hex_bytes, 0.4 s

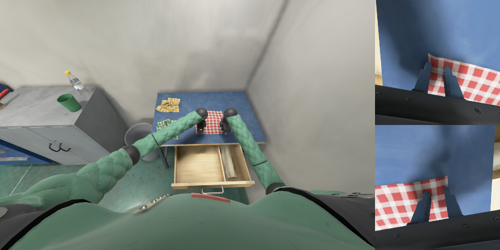R 284 841 544, -1 100 0, 3 0 -100, 27. L 91 841 543, 0 100 -1, -2 1 100, 24. Base. Camera 1655, 0 81 58, 100 0 0

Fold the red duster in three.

8067C68008077FF816DA17FC83A7FF7F1802802D6E800800800
